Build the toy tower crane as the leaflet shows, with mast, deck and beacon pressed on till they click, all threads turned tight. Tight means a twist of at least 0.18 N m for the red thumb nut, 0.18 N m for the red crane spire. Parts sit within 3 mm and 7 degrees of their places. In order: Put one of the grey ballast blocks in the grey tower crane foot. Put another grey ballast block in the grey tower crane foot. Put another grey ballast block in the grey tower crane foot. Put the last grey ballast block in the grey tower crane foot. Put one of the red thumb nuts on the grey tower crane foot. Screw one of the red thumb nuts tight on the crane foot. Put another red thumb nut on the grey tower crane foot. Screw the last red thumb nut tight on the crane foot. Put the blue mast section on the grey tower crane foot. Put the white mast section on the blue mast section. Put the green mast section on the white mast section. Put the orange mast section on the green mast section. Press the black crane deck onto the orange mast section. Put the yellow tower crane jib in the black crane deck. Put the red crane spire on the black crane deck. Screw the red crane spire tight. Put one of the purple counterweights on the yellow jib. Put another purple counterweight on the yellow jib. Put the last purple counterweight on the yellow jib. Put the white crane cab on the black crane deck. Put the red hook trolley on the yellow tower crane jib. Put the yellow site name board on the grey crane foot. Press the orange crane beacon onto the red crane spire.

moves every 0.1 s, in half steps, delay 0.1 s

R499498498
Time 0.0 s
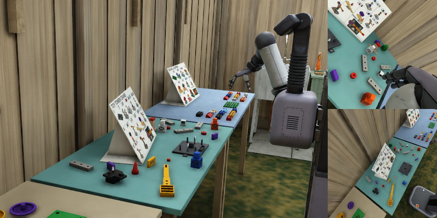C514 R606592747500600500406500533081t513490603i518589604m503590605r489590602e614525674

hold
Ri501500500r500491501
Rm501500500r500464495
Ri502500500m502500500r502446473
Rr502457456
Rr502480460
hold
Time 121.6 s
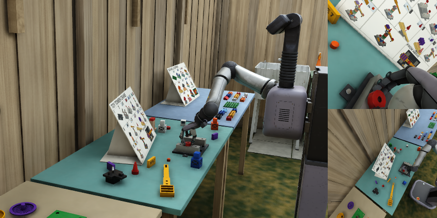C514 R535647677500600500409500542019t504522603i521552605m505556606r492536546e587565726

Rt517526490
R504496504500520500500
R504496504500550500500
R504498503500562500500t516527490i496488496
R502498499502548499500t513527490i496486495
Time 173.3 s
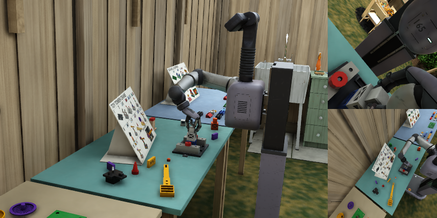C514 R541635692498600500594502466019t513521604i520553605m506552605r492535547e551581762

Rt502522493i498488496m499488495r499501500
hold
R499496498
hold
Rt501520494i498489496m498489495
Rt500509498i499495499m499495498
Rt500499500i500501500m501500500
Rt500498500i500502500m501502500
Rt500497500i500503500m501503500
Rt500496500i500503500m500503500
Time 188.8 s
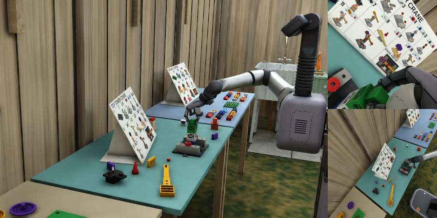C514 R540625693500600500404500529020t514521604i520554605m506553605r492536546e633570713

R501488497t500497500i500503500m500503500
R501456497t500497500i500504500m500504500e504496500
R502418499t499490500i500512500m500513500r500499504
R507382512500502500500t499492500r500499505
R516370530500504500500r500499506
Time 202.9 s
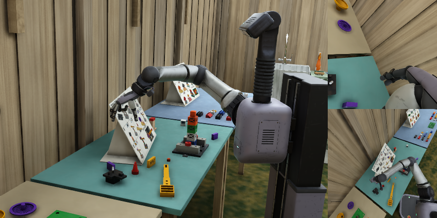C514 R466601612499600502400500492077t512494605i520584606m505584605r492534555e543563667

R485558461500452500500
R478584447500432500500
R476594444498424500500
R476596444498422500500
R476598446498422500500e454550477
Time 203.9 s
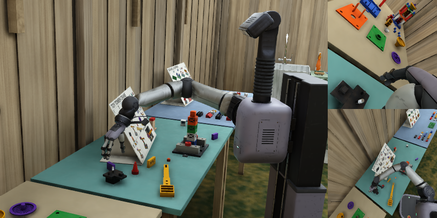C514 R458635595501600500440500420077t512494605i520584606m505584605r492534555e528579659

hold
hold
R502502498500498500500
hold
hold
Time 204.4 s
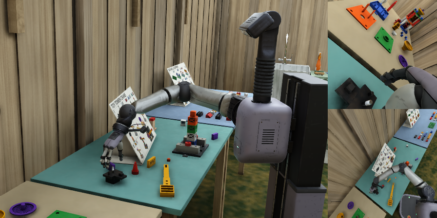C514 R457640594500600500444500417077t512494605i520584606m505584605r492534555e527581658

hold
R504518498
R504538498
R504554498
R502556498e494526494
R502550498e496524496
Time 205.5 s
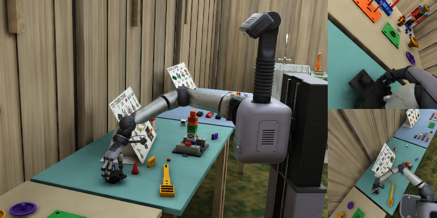C514 R458652594500600500444500417077t512494605i520584606m505584605r492534555e526586656

hold
Rt500504500i499496500m500495500
Rt500505500
Ri500496500m500494500
Rt500504500i500496500m500495501
Rt500504500i500496500m500495501
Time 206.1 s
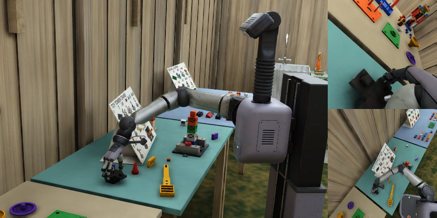C514 R458652594500600500444500417068t512499605i520579606m505579605r492534555e526586656

Rt500499500i500496500m500499500
Rt500503501i500501500
Rt500510501i500498500m500497499r500500499
Rt501517500i500495500m500493499r500500497
Rt501517500i500493501m500492500
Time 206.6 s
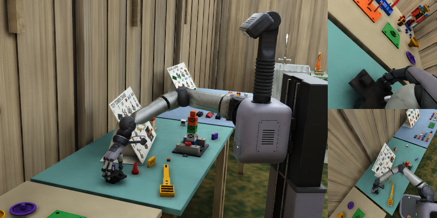C514 R458652594500600500444500417065t513501605i520578605m505578605r492534555e526586656

Ri499492501m500491500
Rt500515500i499491501m500490500r500500498
Rr500500498
Rr500500498
R502492500
R504458506500496500500t500516500r500500498
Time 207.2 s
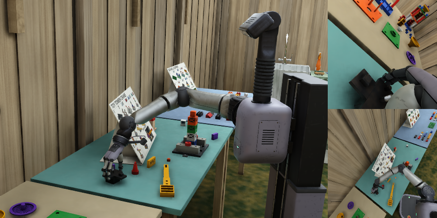C514 R458652594500600500444500417063t513501605i520577606m506577606r492534550e526586656

R507416514500488500500
R512380529500474500500
R517360545500460500500i500493500r500501499
R522352557500450500500e526474524
R525350562500444500500
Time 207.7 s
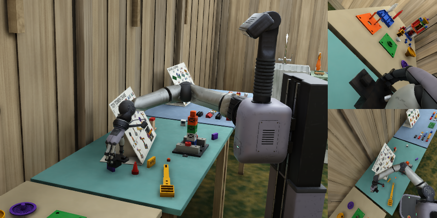C514 R460631600500600500460500408063t513501605i520577606m506577606r492535548e530580661

R527350562500442500500r499501499
R527348564498442500500
R527348562498442500500
R524356560498446500500
R519394543500460500500
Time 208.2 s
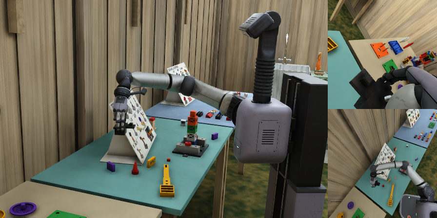C514 R464605612500600499494499400063t513501605i520577606m506577606r491536547e531575661

hold
R507474508
hold
R502496500
hold
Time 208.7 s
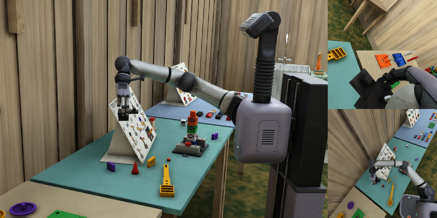C514 R466594616500600499508499400063t513501605i520577606m506577606r491536547e530570658

B499499499
B494496492
B484489479
B471482465
B461476452
B453472442
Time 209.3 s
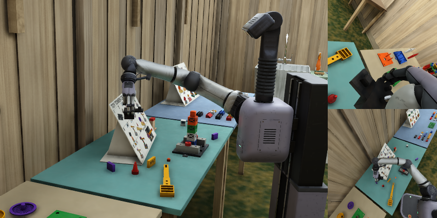C514 R477595632500600499500499400063t513501605i520577606m506577606r491536547e549570672

B448469436
B446468434
B448469435
B453472441
B460476449
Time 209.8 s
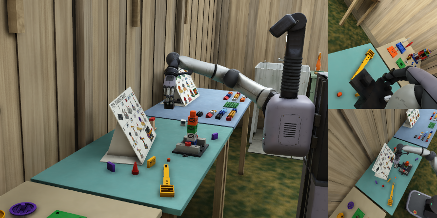C514 R522594677500600499476499403063t513501605i520577606m506577606r491536547e600570698

B469481461
B480488475
B492495489
hold
hold
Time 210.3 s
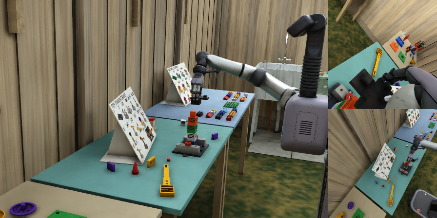C514 R545594692499600499466499406063t513501605i520577606m506577606r491536547e619570705

hold
hold
hold
hold
hold
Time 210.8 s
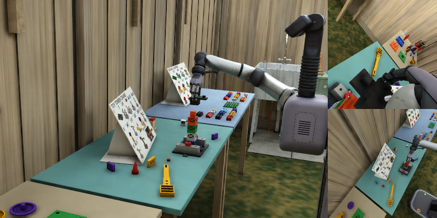C514 R544594692500600499467499406063t513501605i520577606m506577606r491536547e619570704

R495522496
R492542493500498500500
R490544494
hold
hold
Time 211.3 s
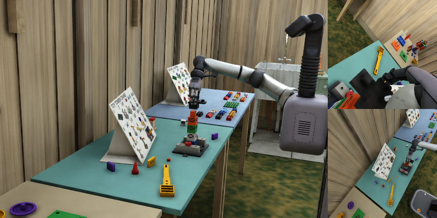C514 R542600692500600499467499406063t513501605i520577606m506577606r491536547e618572705

hold
hold
R503504496501500502500t502516500i499492500m499491499r500501500
R503510496502502504500
R503522496
R503530496
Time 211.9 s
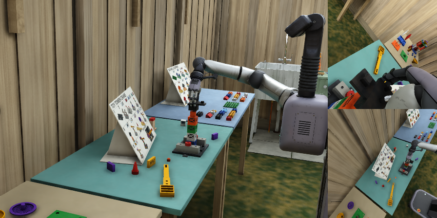C514 R542601692499600499467499406063t514501605i520577605m505577605r491536547e619572705

R503534496501500502500t499517500m500492499
R501534497
R502524499
hold
hold
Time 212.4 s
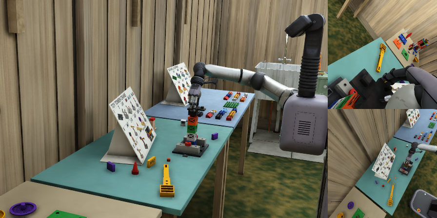C514 R542608692498600500467499406063t513501605i519577605m505577605r491537547e621575707

R501500497
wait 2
Rt500508501i500496501m500496500
Rt499500500i500499500m500499500
Rt500499500i500501500m500502500
R500496496t500498500i500503500m500503500
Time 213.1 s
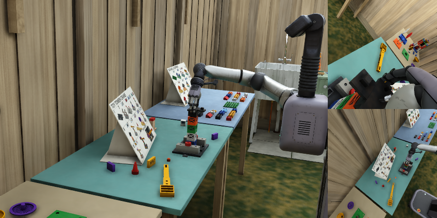C514 R542608692498600500467499406065t512500605i520577606m505577605r491537547e621575707

R497484490501500497500t500497500i500504500m500504500
R490470481500500496500t500495500i500506500m500506500r500499502
R483472464r500499504
R477482453r500499504
R483502459r500499504
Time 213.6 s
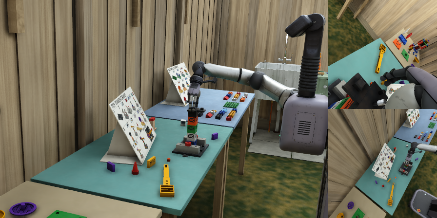C514 R541605688500600500467500406078t512494605i520585605m505584605r491536550e618573705

R489518474r501499504
R496528488
R500534496r500499503
R501538497
R500544500t501504501e504526507
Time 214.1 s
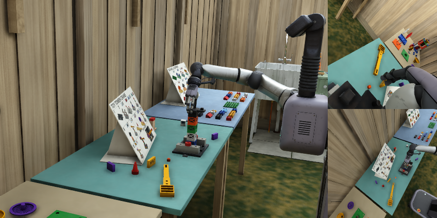C514 R539607684499600500467500406081t511490603i520585605m505585605r492534555e617573704

R499544503t502507502
Rt504509503
Rt505512504
Rt506514504
Rt507516504
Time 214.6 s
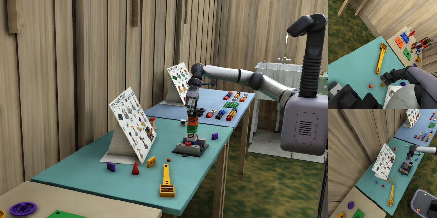C514 R539608683499600504467503406081t509486602i520585605m505585605r491534556e617574704

Rt507517505
Rt508519505
Rt508520505
R498538508t509521505
Rt509522505
Rt510524505
Rt510525505
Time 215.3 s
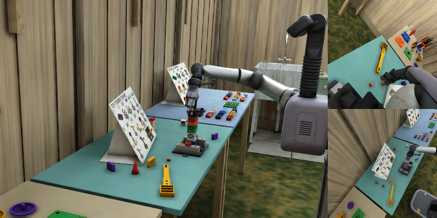C514 R539608684499600505467504406081t510488603i520585605m505585605r491534556e616574704

Rt510525504
Rt511526504
Rt511527504
R497536504t511528504
R497518504t511529503
R498498505t511529503
R502488512t511529503
R509482520
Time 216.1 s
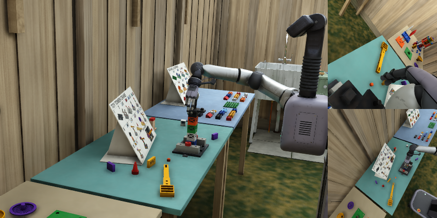C514 R539607685500600505467504406079t513494604i520585605m505585605r491534556e616573704

R518486529t507520501
R522492538t504510500
R518500534t497493500
R512508523t493481499
R506518508500500500500t492480498
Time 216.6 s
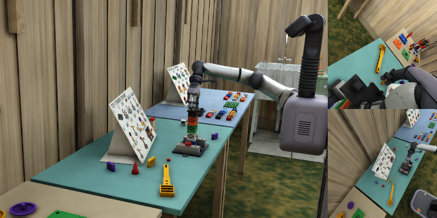C514 R542605691500600500467500406060t520512607i520585605m505585605r491534556e619574706

R502524499t494484497
R501522497t495489497
Rt498495499
Rt500499500
hold
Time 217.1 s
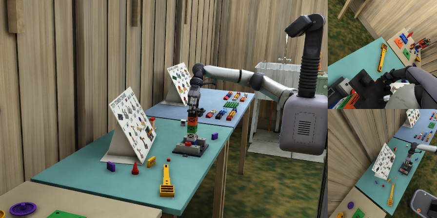C514 R542609692500600500467500406080t512492604i520585605m505585605r491534556e620575706

hold
Rt500506500i500495500m500495500
hold
Rt500505500i500496500m500495500
Rt500505500i500496500m500495500
Rt500505500i500496500m500495500
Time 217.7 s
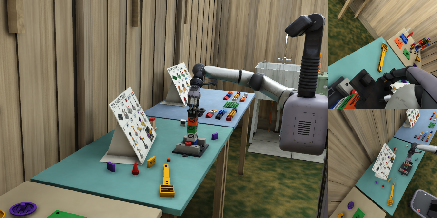C514 R542609692500600500467500406069t513499604i520580605m505580605r491534556e620575706

Rt500501500i500496500m500495500
Rt500505501i500499500m500498500
Rt500515501i500495501m500495500r500500498
Rt501524499i500491500m500491499
Rt501524499i500489501m500489499r500500497
R501496497
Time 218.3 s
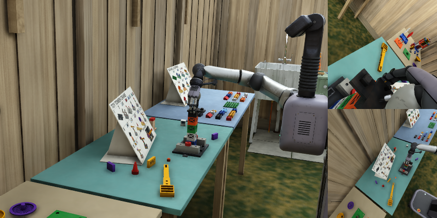C514 R542609692500600500467500406063t513502605i520578606m505578605r491534553e620575706

R500492496r500500498
Rr500500498
R501492497i499489500r500500498
R501492497
Rr500501498
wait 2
Rt500511500i500495500m500494499
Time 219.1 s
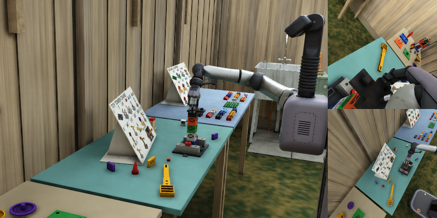C514 R542609692500600500467500406063t513502605i520578606m505578605r491535549e619575706

Rt499500500i500500501m500499500r500499501
Rt500499500i500501500m500502500
Rt500498500i500503500m500503500
Rt500497500i500504500m500504500
R501494497t500495500i500505500m500505500r500500501
R501474497r500500503
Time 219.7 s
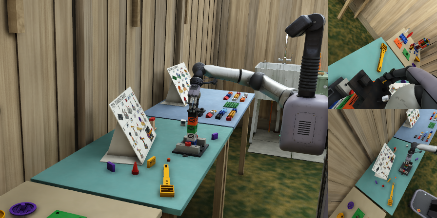C514 R542608692500600500467500406071t513498605i520582606m505581605r491534550e619574706

R501448497r500500504
R501424497t500499500r500500504
R501414497
R503432496
hold
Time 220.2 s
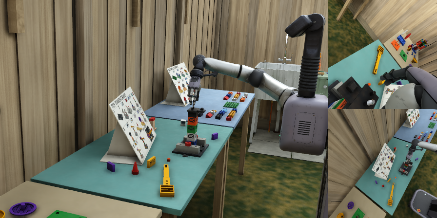C514 R542597692500600500467500406078t513494605i520584606m505584605r491534555e618570704

hold
hold
hold
hold
B500503500
B501511500
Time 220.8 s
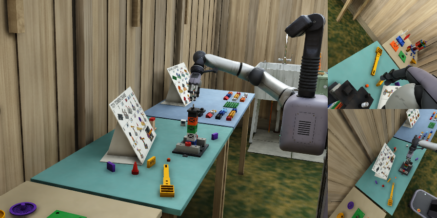C514 R542594692500600500467500406078t513494605i520584606m505584605r491534555e617568703

B501524500
B501536501
R497496490 B501547501
B502555501
B502561501
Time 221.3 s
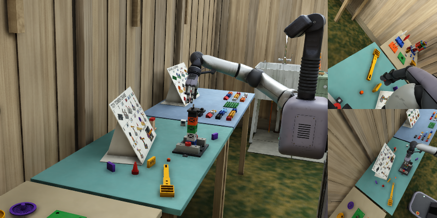C514 R537594678500600500467500406078t513494605i520584606m505584605r491534555e612568690

B502564501
B502565501
B502563501
B501559501
B501553500
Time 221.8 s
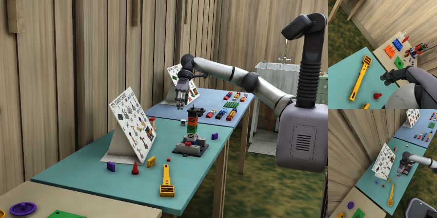C514 R524593646500600500467500406078t513494605i520584606m505584605r491534555e599568658

B501545500
B501535501
B501523501
B501511500
hold
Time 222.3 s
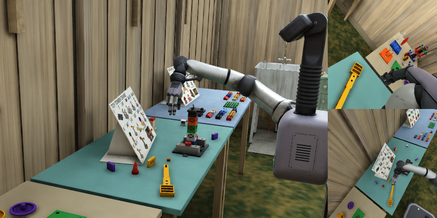C514 R516593624500600500467500405078t513494605i520584606m505584605r491534555e591568637

hold
hold
hold
hold
hold
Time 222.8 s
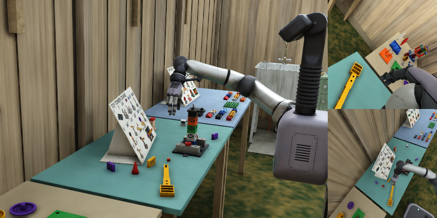C514 R516594624500600500467500405078t513494605i520584606m505584605r491534555e591568637

hold
R499534480500526500500t500506500i500495500m500494500
R496572462500552500500t500511500i500489500m500488500
R493604443500574500500t500511500m500488500
R490616429500584500500t500509499i500491499m500494500
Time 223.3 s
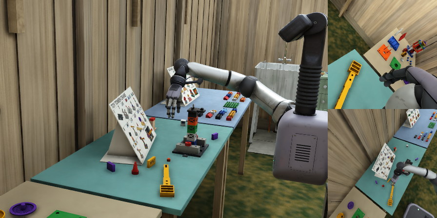C514 R515600622500600501453501412062t513502605i520576606m505576605r491534555e597571640

R486620417499586503500t500503500i500497500m500495500e542522521
R484620414499588503500t500503500i500496500
R483618412497586504500t500505500i500498500
R484616414497584504500t500502500
R485616415497580504500t500506499i500497499m500496499e447488476
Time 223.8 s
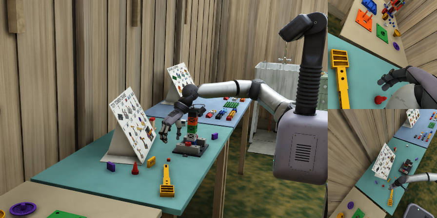C514 R512622608501600502414502449048t513509605i520570606m505570605r491534555e601572642

R485616420497576504500t500499500i500499500m500499500e431500471
R488610434497562504500i500501500m500501500e429520472
R489600454497546504500
R492570472497528504500m500501500
R497540486
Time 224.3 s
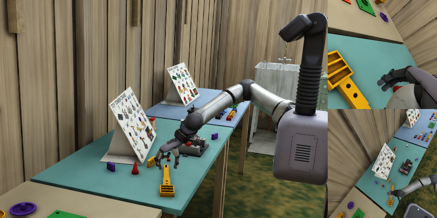C514 R510645594501600501400501494047t513510605i520569605m505569605r491534555e589573637

hold
hold
hold
hold
R501518497t500503500i500497500m500497500
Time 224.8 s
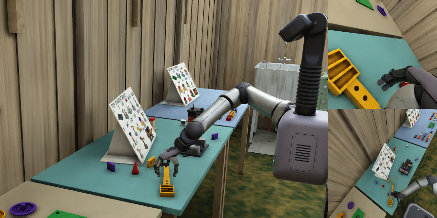C514 R509650593500600500400500500047t513510605i520569605m505569605r491534555e587576636

R501536497t500505500i500495500m500495500
R501544497i500495500m500495500
R502538499t500505500i500495500m500495500
R501524497t500504500i500495500m500495500
Rt500504500i500495500m500495500
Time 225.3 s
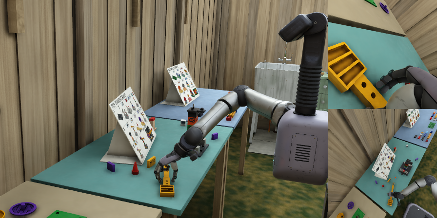C514 R509657593500600500400500500034t513516605i520562605m505562605r491534555e585579636

Rt500504500i500495500m500495500
Rt500505500i500495500m500495500
Rt500505500i500495500m500495500
Rt500505500i500495500m500495500
Rt500504499i500499499m500498499
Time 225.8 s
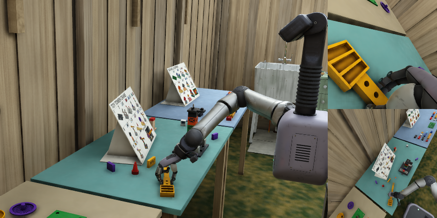C514 R509657593500600500400500500023t513520605i520556606m505556606r491534555e585579636

Rt501512497i499496499m500496498r500500499
Rt501519494i499493498m500493497r500500497
Rt501520493i499491497m499491496
Rt501520494i499489497m499489496
Rr500500498
Rr500500498
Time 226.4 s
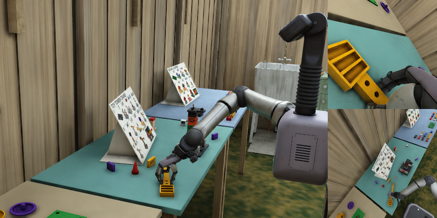C514 R509657593500600500400500500021t513523604i520556605m505556605r491534552e585579636

Rr500500498
R500492500m500490496r500501498
R503456505
R506416515500502500500r500501498
R511380535500504500500
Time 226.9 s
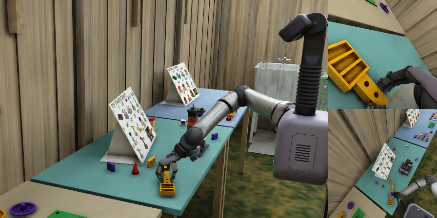C514 R509654593500600500400500500021t513522605i520555605m505555605r491535549e585579636

R518362552500506500500e574446525
R522354563502506499500t502521493r500501499e581454525
R524352567500506500500
R525354568500506500500
R525354568500506500500
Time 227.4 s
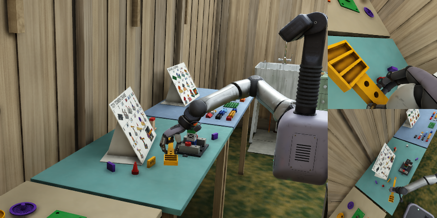C514 R513625606500600500400500504021t513522604i520555605m506555605r491536547e602567641

R525354573500508500500
R526356576500508500500e553486506
R530368588500510500500
R533384602502510499500
R539412622502512499500
